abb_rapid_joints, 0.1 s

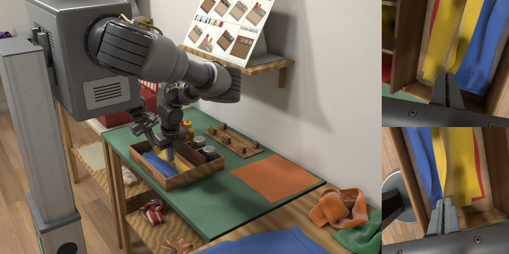R joints 63 -7 -113 88 -59 -30 91, 343 79 91, 5 17 -98, 100 0 5, 2. L joints 54 49 -115 115 -21 -50 -145, 364 263 71, 32 -12 -94, -95 -1 -32, 3. Torso joints 921. Base. Camera -251 -1052 842, 47 77 -44, 85 -53 -3
T_ROB_R: MoveAbsJ [63.4,-7.2,-112.7,88.3,-59.0,-29.5,90.6], vmax, fine, tool0;
T_ROB_R: g_MoveTo 1.9;
T_ROB_L: MoveAbsJ [54.2,49.1,-114.7,114.8,-20.8,-49.7,-145.3], vmax, fine, tool0;
T_ROB_L: g_MoveTo 2.5;
Set_torso [921.2];
Set_base [0.0,0.0,0.0];

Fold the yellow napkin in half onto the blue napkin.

T_ROB_R: MoveAbsJ [61.8,-7.3,-113.5,88.0,-58.1,-30.8,90.3], vmax, fine, tool0;
T_ROB_L: MoveAbsJ [52.5,49.3,-115.3,114.7,-17.3,-50.5,-148.1], vmax, fine, tool0;
T_ROB_L: g_MoveTo 4.0;
Set_base [0.2,0.0,0.0];
